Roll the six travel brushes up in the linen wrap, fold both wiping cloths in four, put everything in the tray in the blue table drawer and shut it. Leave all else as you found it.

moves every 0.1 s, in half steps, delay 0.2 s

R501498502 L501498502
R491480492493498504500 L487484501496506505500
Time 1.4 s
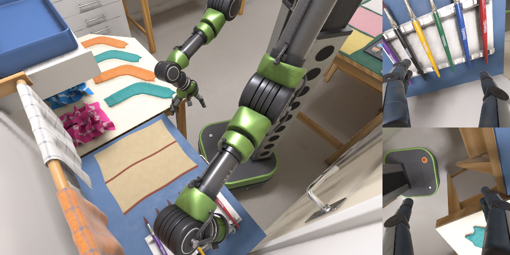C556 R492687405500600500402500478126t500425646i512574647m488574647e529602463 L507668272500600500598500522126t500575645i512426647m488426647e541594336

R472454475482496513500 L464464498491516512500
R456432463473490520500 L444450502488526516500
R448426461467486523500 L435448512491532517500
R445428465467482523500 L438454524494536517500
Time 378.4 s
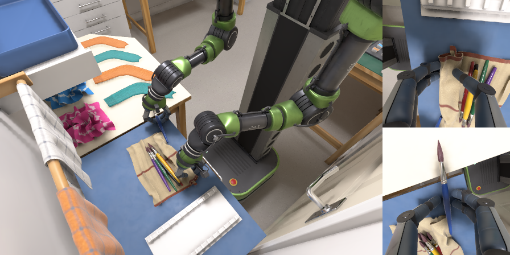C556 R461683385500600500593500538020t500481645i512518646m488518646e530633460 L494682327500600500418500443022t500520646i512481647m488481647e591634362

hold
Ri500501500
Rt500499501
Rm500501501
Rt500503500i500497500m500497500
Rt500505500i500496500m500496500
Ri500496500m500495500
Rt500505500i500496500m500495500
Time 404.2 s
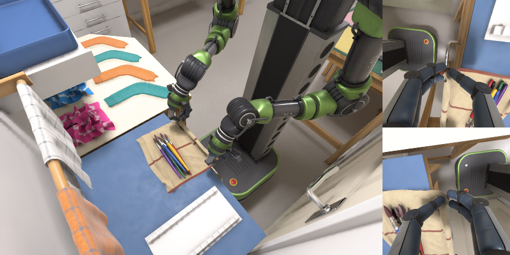C556 R484681387500600500582500557011t500486645i512513646m488514647e534630475 L519681338501600500420500441013t500516645i512488646m488486647e617629367

Rm500502500 Lt500501500m500499500
hold
hold
hold
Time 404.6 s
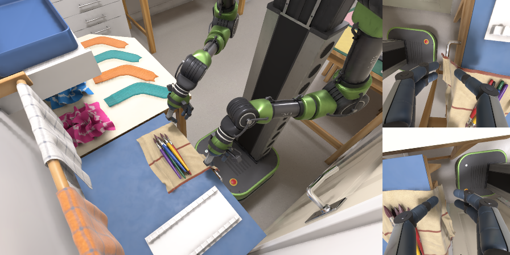C556 R484681387500600500582500557030t500476645i512522646m488523646e534630475 L519681338501600500420500441030t500524645i512478647m488477646e617629367

hold
hold
hold
R500490503 L503490500
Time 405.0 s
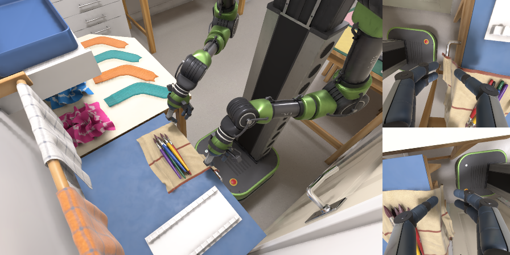C556 R484681387500600500582500557030t500476645i512522646m488523646e534630475 L519681338501600500420500441030t500524645i512478647m488477646e617629367

R499480502 L503480500
R496466502 L501466496
R492458501500504500500 L497458490500496500500
R476456495500510500500 L484456481500490500500
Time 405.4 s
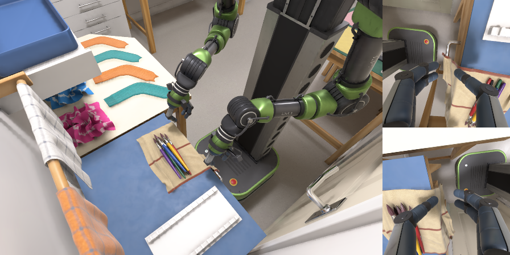C556 R484679387500600500582500557030t500476645i512522646m488523646e534630475 L520678338500600500420500441030t500524645i512478647m488477646e618629367

R462462488500516500500 L471462472500484500500
R451468480500520500500 L461468465500480500500
R447474477500522500500 L456474461500478500500
R449478476500522500500 L458478463500478500500
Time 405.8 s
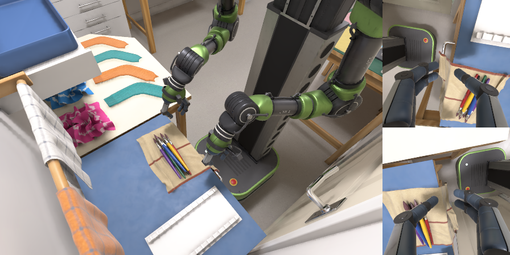C556 R478671385500600500587500550030t500476645i512522646m488523646e532632469 L515670333500600500425500434030t500524645i512478647m488477646e610631367

R453480479502522501500 L461482465500478500500
R463484483502518501500 L470484474500482500500
R474488489502512501500 L478488482500488500500
R487494494500506500500 L490492490
